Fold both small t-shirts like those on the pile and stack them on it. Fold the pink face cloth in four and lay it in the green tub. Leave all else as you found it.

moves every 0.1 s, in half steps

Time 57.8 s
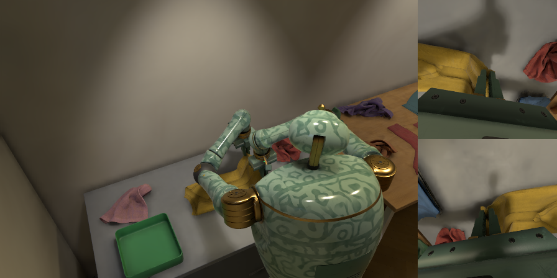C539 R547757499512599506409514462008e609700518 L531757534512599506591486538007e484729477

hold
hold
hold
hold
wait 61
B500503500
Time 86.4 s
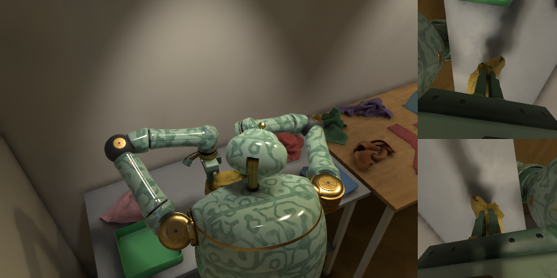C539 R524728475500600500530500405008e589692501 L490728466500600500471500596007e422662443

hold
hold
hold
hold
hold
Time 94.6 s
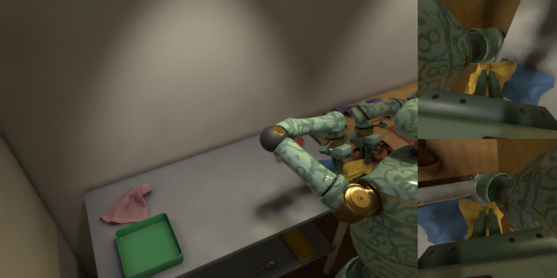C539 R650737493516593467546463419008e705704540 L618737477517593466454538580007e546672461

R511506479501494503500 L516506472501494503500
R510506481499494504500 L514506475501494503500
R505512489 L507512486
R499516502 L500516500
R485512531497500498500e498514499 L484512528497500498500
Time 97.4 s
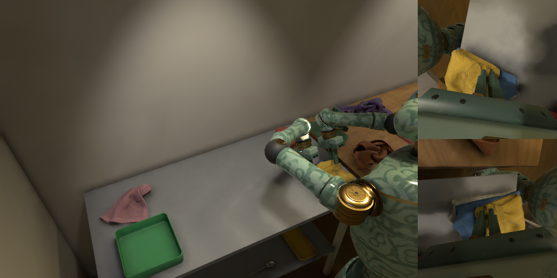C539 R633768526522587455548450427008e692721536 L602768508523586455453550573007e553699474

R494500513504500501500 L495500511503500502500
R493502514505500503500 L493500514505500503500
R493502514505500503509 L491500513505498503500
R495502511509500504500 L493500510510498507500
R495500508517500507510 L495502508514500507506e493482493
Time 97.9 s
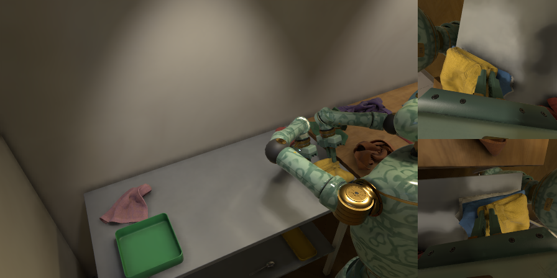C539 R632768529520589459548455425009e691720535 L601768512521589459451545575007e553698474

R497500505518500509504 L497500508518500509500e491482492
R499500504518502509500 L498500506518500509508
R498502506518500509506 L498500506518500509500
R496500507518500509513 L497498505518500509506
R497500505518500509500e513514499 L497498505518500509500
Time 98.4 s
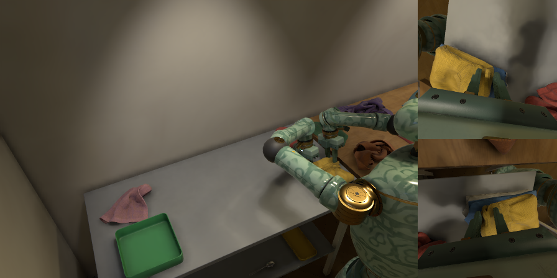C539 R631769531513596474551471419027e696722536 L600769513513596474448529581026e551695472

R497498505516500508500 L497498508516500508500
R495500511514500507500 L494500513514500507500
R490502519513500506500 L491502518513500506500
R487504523513500506500 L489504521513500506500
R489504521513500506500 L487504523511500505503
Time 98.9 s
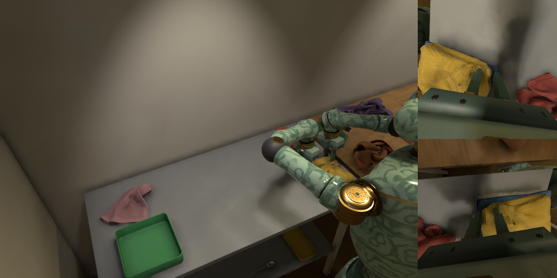C539 R629769535506599487552485416027e697725535 L598769517507599486447515584026e550694471

R490504522511500505503 L489504521511500505500
R489504521511500505500 L489502521511500505500
R487502523508500505500 L487502523509500504500
R487502523507500504500 L488500526507500504500
R488502526505500503500 L488500526505500503500
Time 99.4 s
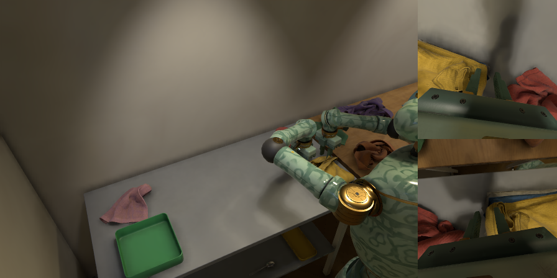C539 R626770541502600495553494415030e696726534 L595770524503600495447506584029e550695471

R487500527505500503500e486508493 L488500526505500503500
R487500527506500502500 L486500525
R486500525506500502500 L486500525504500501500
R486500525 L486502525506500502500
R486496525505500503500 L486498525505500503500
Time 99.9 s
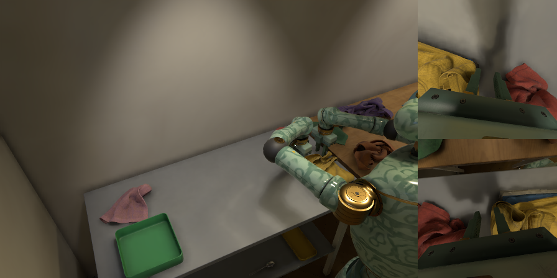C539 R622770548501600498553498415030e692727533 L591770530501600499447502585029e551696473

R492478516 L493478517
R496458509 L497456508502500501503
R498448503 L499446502
R499446502500500500503 L499446502
R499446502 L498446503
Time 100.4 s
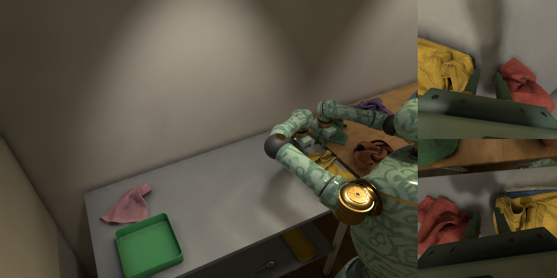C539 R621761550499600500553500415033e690721535 L590761533500600500447500585032e552691473

R501450503 L499450502
R500468500 L500468500
R500486500
L500498500
hold
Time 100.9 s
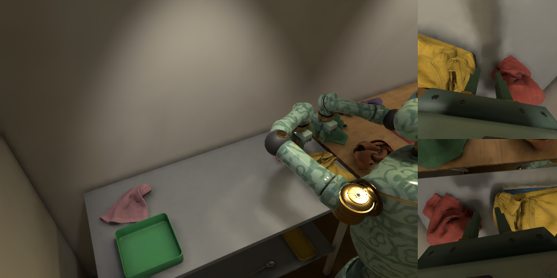C539 R621754551499600500553500415033e690715536 L589754534500600500447500585032e552687472

hold
hold
hold
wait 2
R508502488500500500504 L512500486500500500504
R513506477500500500508 L521502475500500500508
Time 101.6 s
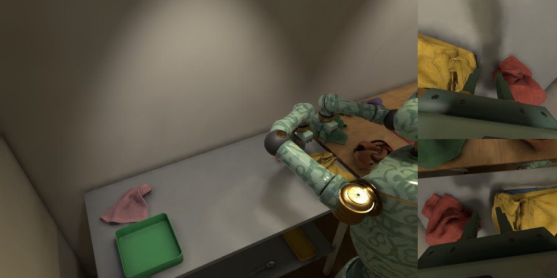C539 R621754550499600500553500415041e690716536 L591754532500600500447500585041e552687472

R515508474 L527502470e496484492
R516506475500500500503 L528502468500500500504e496484492
R516506475 L526504467
R514506475e514512500 L524502470
R509504482 L516500479
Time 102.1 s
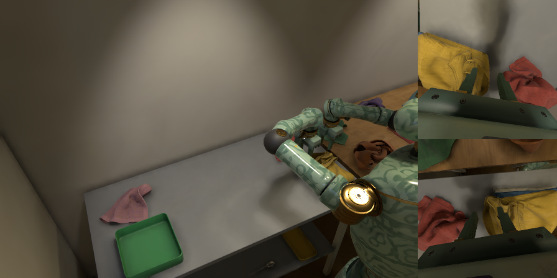C539 R625756543499600500553501415044e695718537 L597755524500600500447500585044e551684471

L505500492
hold
L500500500
R500500500500500500503 L501500498500500500514
R501510503 L508508491508500503500
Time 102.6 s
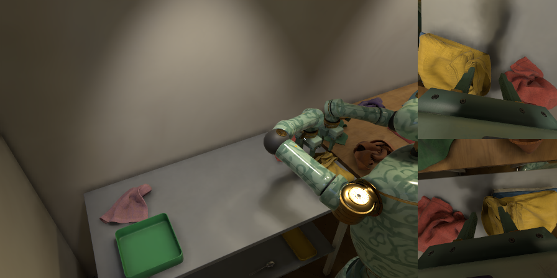C539 R625757543499600500553500415047e696718537 L598755524500600500447500585058e551684470

R498522506500500500503 L513516484514500507517
R497528508 L518522480516500508500
R497528508 L517522482516500508500
R498534506 L509526489
R501540503 L501530498
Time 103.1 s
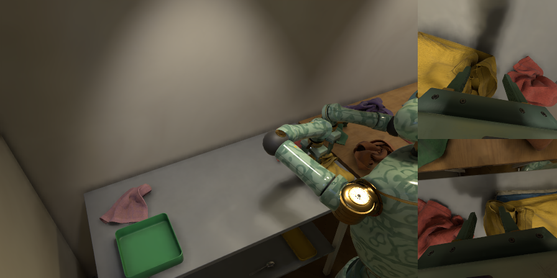C539 R625765545500600500553500415050e695724535 L601762520494599512447487584072e550685470

R500542500 L499534502
R501540498500500500490 L499532502500500500486
R502526497 L499520502
R501508498500500500490 L498506503498500499485
R501500498 L498500503
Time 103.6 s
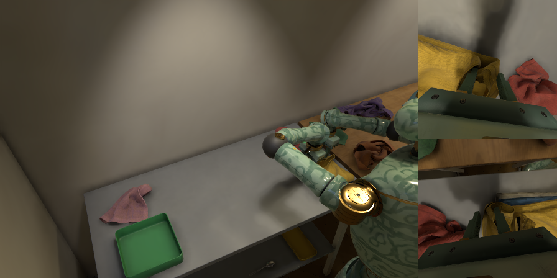C539 R625772545500600499553500415030e695729533 L600767521495599511447488584044e550689471

R501500498502500501490 L498500503497500498485
L498500503497500498500
R501500498500500500490 L498500503497500498490
L498500503497500498490
R501500498500500500495 L498500503497500498491
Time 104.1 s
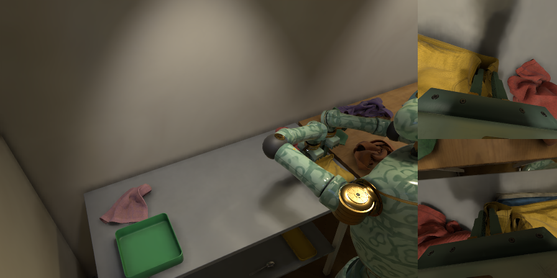C539 R625772545500600500553500415004e696729533 L599768522497600508447492584010e550690471

R501500498500500500495 L498500503497500498491
L498500503498500499495
L499498502498500499495
hold
hold
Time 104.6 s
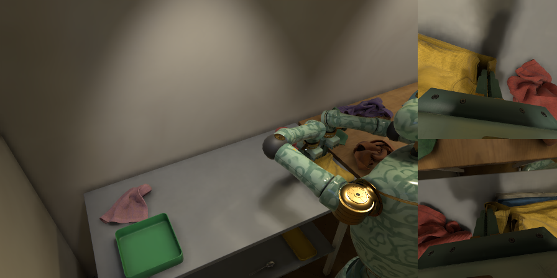C539 R625772545500600500553500415004e696729533 L599768523498600506447494584005e550691471

hold
L501500498500500500490
hold
hold
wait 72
R499500502495500497500 L496500507492500497500
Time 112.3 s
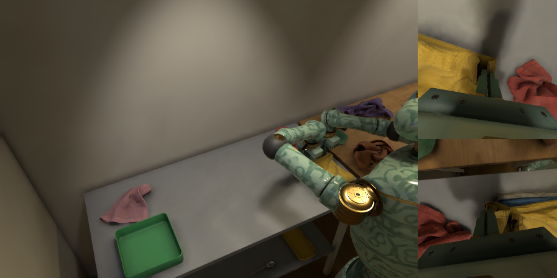C539 R625772545500600499553500415004e696729533 L599768523498600506447494584004e550691471

R497502505487500494500 L492502512484500492500
R494502506482500491500 L490504515481502490500
R494500506482500491500 L490504515481502490500
R496500507484500492500 L490504515479500491500
R497500505484500492500 L490506515479500491500
